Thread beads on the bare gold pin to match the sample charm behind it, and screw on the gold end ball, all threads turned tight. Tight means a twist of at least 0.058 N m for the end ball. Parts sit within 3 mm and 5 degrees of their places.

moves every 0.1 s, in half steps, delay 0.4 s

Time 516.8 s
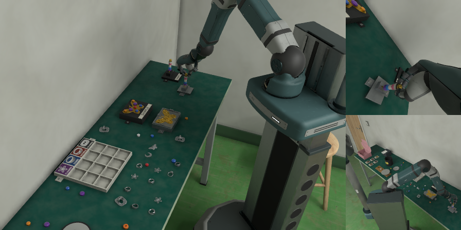C538 R533750658519594528417500556011t516532625i524557626m507558625e569619599

Rt501519494i498490497m499494496
Rt502523492i497488495m499491495
Ri497488495
Ri497487495m500491495
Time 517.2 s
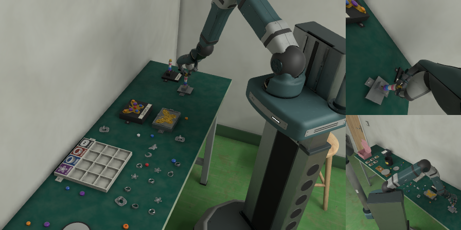C538 R533750658518594528417500556008t515532625i524555626m507555626e569619599

hold
hold
hold
R503500500
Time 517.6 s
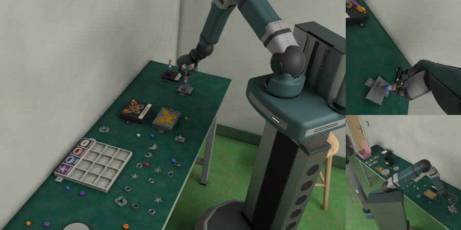C538 R533750658518594528417500556004t515535624i525554626m506554625e569619599

hold
hold
hold
hold
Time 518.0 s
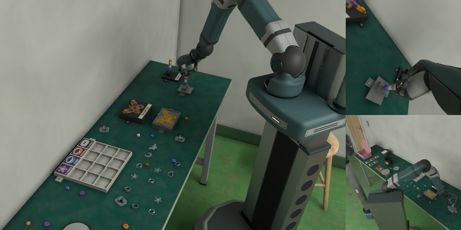C538 R533750658518594528417500556004t516534625i525553626m507554625e569619599

R501500502497504503500
R501498502493510503500
R503498503488518507500
R503498503484524513500
R503498503483530517500
R504498505483532517500t503522491m499492496
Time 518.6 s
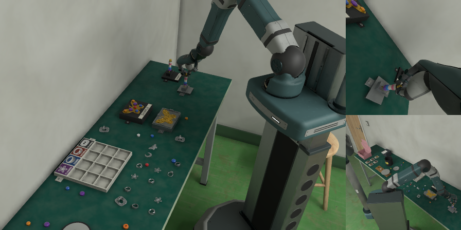C538 R533750658518595526418499557004t516534625i525553626m507554625e569619599

R504498505484534518500
R505500503485534520500
R504500502485534520500
R506500501485534520500
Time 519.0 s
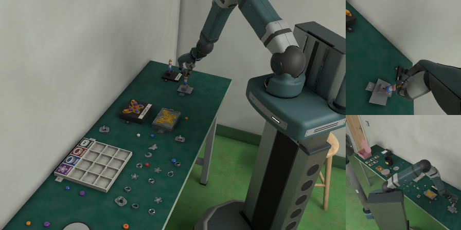C538 R533750658512598513430500571003t515535624i525553626m507554624e570619599

R505500503487532518500
R505500503490528516500
R503500503492522512500
R503500503493516508500t504521492i495487494m499492497
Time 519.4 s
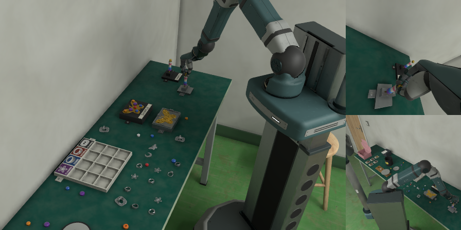C538 R533750658500600500449500586003t515536624i525553626m507554624e572619600

R501500502494510505500
hold
hold
Rt504517494i497490496m499494498
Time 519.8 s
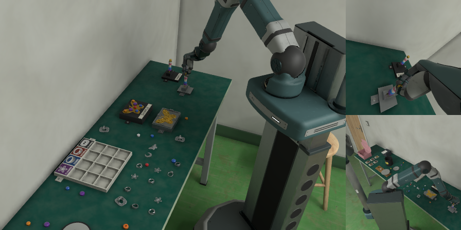C538 R534750659489599494466502594003t515536624i525553626m507554624e573619601

Rt501507498i499496498m500498499
Rt500499500i500501500m500501500
Rt500497500i500503500m500503500
Rt500496500i500504500m500505500
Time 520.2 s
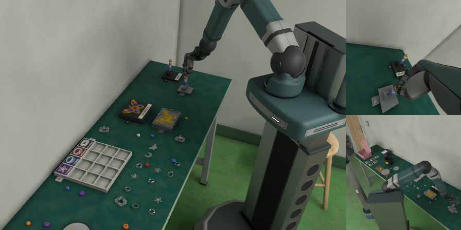C538 R534750659488599493469503595003t515535624i524554626m507554624e573619601

Rt501490500i500512500m500512501
Rt501492500i500513499m500512501
Rt500496500i500508499m500507501
hold
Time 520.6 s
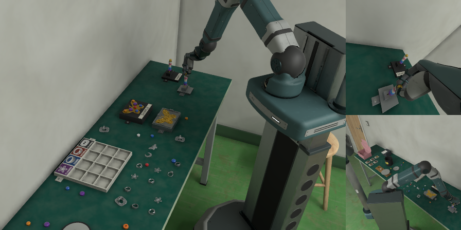C538 R534750659488599492469503595009t515532624i524556626m506556624e573619601

Rt500501500
Rt500501500
hold
hold
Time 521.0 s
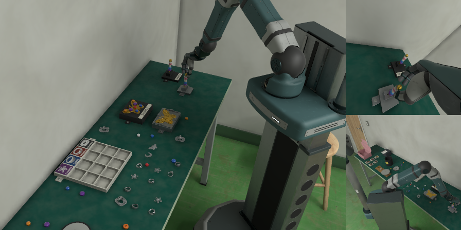C538 R534750659488599492469503595027t515525624i524568625m506567625e573619601

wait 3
R497500497506490495500t500502500
R496500495511476488500t501507499i499498500m500497499
R495500494518458478500t500502500i499500500m500499500
R492498493522444467500t500506499i500498500m500497500
R492500493527436463500t499497500i500499500m500501500
R495500494531436465500m500501500
R497502493527450473500
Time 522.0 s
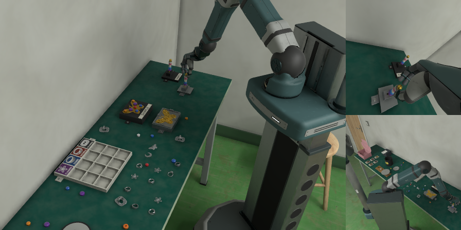C538 R534750659494600497458501591022t516530624i524567625m506566625e572619600

R496500495522466482500
R499500498512482490500
hold
R500500500
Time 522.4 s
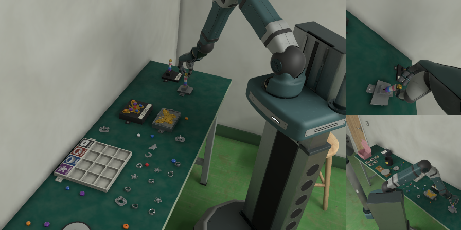C538 R533750658516597519424500565023t515528624i523566625m506566625e570619599

hold
Rt500504500i500497500m500496500
R502500499
R504500499t500504500i500497500m500496500
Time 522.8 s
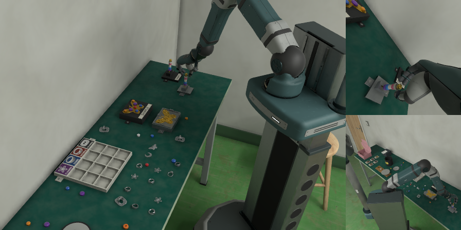C538 R533750658519594528417500556024t515527624i523566625m506566625e569619599

Rt500503500i500496500m500496500
Rt500503500m500496500
Rt500503500i500496500m500496500
Rt500503500i500496500m500496500
Rt500503500i500496500m500496500
